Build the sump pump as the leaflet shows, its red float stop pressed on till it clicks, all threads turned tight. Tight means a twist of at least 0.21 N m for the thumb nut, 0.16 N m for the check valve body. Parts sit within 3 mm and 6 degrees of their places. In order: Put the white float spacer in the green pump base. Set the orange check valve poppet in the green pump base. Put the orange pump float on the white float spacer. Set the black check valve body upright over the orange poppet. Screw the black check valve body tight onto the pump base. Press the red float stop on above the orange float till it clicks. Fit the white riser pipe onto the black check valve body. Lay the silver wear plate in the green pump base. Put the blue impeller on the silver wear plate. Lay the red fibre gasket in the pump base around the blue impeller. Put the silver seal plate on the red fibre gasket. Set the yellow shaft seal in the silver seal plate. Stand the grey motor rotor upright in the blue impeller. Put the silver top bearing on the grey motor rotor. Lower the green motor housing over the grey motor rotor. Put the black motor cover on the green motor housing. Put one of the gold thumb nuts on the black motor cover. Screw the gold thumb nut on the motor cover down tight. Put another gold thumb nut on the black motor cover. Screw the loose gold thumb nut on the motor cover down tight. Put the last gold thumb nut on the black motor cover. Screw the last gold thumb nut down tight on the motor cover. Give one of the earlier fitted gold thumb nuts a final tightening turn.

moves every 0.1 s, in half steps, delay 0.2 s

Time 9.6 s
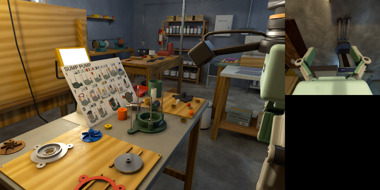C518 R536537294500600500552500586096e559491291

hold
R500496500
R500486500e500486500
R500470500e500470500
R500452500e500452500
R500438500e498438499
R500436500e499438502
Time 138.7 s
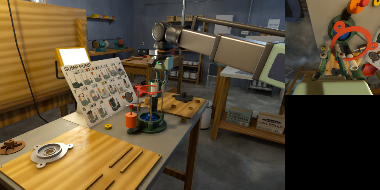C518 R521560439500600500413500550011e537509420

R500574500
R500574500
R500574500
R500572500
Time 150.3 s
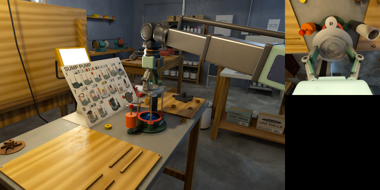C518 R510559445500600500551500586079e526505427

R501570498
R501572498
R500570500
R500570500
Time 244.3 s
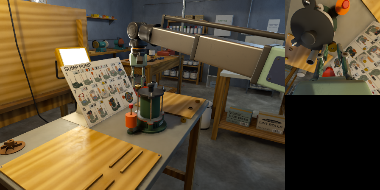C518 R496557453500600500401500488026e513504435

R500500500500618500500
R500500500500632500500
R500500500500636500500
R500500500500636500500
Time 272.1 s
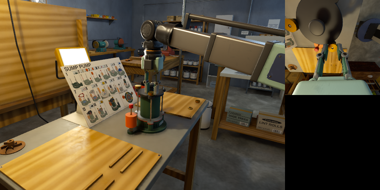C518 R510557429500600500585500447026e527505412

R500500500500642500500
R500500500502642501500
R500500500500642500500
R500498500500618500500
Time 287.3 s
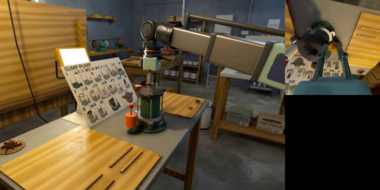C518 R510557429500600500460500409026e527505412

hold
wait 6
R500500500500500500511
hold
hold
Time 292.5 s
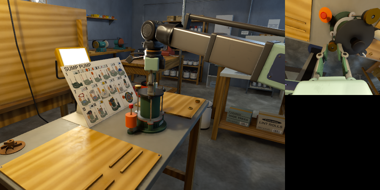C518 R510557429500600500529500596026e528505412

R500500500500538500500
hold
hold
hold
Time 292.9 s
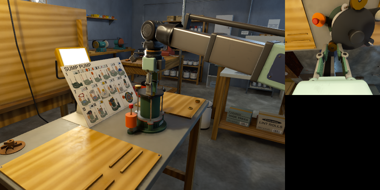C518 R510557429500600500555500583026e528505412

hold
R500500500500530500500
R500500500500560500500
R500500500500582500500
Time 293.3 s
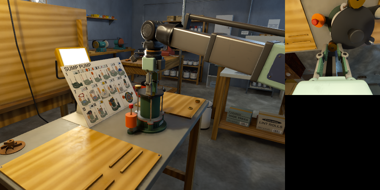C518 R510557429500600500558500582026e528505412

R500500500500590500500
R500500500500592500500
R500500500500588500500
R500500500500564500500
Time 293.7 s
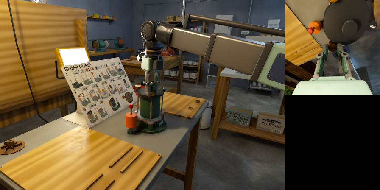C518 R510557429500600500591500543026e528505412

hold
hold
hold
hold
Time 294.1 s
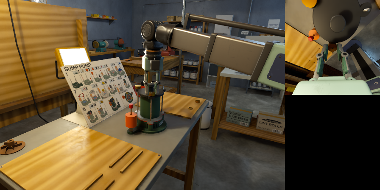C518 R510557429500600500598500518026e528505412

R500500500500504500510
hold
hold
hold
hold
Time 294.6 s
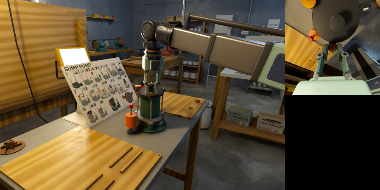C518 R510557429500600500599500517037e528505412

hold
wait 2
R504464505500498500500
R512432514500496500500
R535428540500486500500
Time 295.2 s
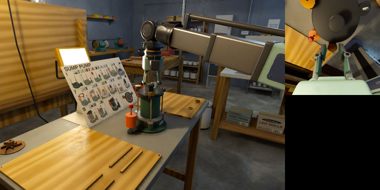C518 R510557429500600500599500516036e528505412

R560450566500476500508
R579484588500466500500
R585506596500464500500
R587520597500462500500
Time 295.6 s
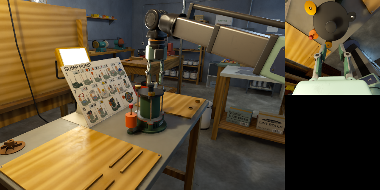C518 R515547434500600500597500523036e531496417

R587524597500464500500
R589524598500464500500
R589526598501464498500
R587526600501462498500
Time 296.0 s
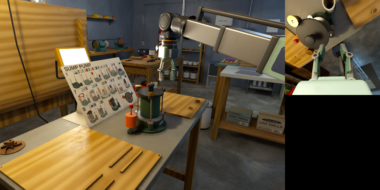C518 R531550453499600500589501545044e547499435

R587526600501462498500
R587524600500462500500
R589526598500464500500
R587526597500464500500
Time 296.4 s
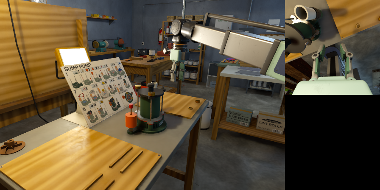C518 R546554470500600500577501564044e560502450

R587526597501464498500
R589524598501464498500
R589526598501464498500
R587532597502464501500
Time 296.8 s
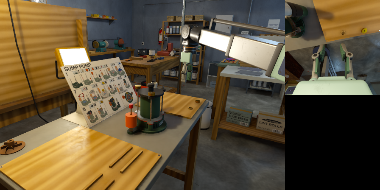C518 R561558487500600499561501579044e572506466

R584540595502464501500
R579554588500466500500
R572572580501470498500
R558592565501476498500
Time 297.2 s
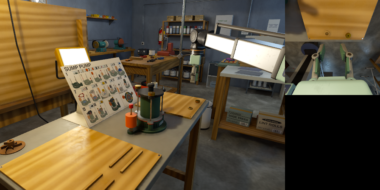C518 R574563501499600499545501589044e582509478

R543604548501482498500
R527598531
R513582515500494500500
R506550505
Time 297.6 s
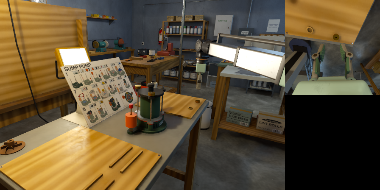C518 R586580514500600499530501595044e591526490

R502524501
hold
hold
hold
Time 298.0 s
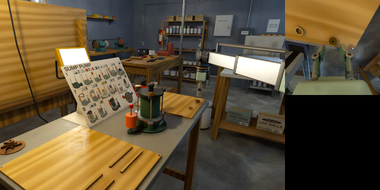C518 R587588515500600499528501596044e592531491

R500522500501500498500
R499544502
R499556502
R499552502
R500534500
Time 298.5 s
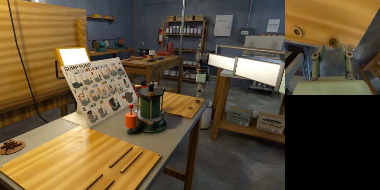C518 R587591515500600500528500596044e592534491

hold
hold
hold
R500500500502500501460
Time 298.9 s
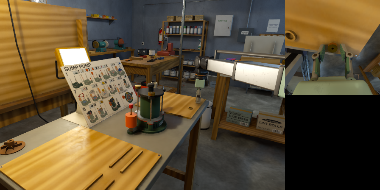C518 R586598515500600500528500596044e592540491

R500500500502500501460
R500500500500500500460
hold
R500500500500500500469
hold
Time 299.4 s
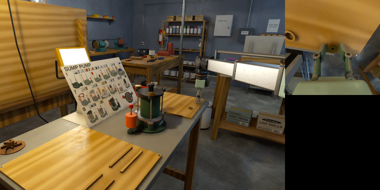C518 R586598515500600500528500596031e592540491

hold
hold
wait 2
R494464495500496500500
R484430485500490500500
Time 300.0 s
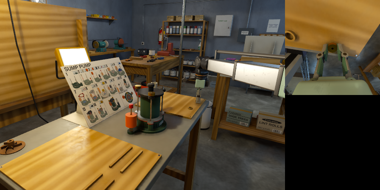C518 R586598515500600500528500596026e592540491

R466410466500478500500
R447416447500468500500
R434430434498460499500
R428440427500456500500
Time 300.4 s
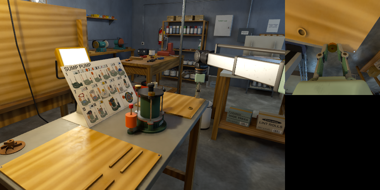C518 R582586511500600501518500598026e588529486

R426448426500454500500
R428452427500454500500
R426454428500454500500
R428456427497456500500
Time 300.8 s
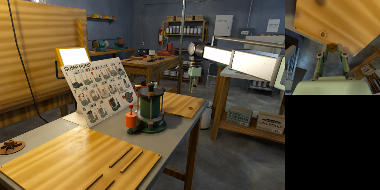C518 R569576498500600501491499600026e577521474

R426454426499456502500
R426454426499456502500
R426454426500454500500
R426454428500454500500
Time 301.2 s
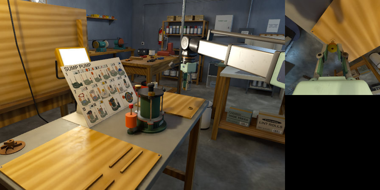C518 R558569487500600500469500595026e569516466

R425454427498454499500
R428456427498456499500
R428454427500456500500
R428454427499456502500
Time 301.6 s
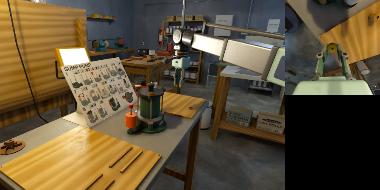C518 R544560473501600500442500581026e555507451

R426456426499454502500
R426460428499456502500
R436476436500460500500
R447492447500468500500
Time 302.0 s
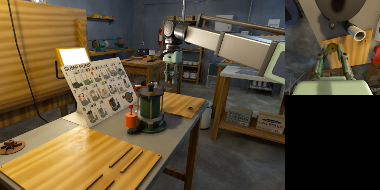C518 R533554462500600500424500565026e548502443

R466500466500478500500
hold
hold
hold
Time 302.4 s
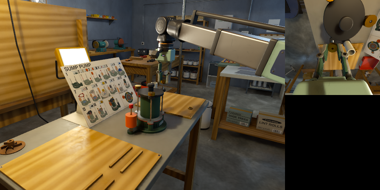C518 R525552454500600501414500551026e540500434

hold
R500502500
R500508500
R500512500
R500514500
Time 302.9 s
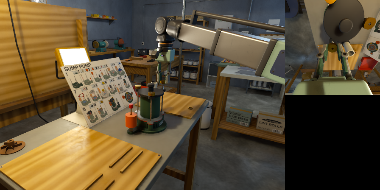C518 R524552454500600500413500550026e539500434

R500514500
R500514500
R500514500
R500514500
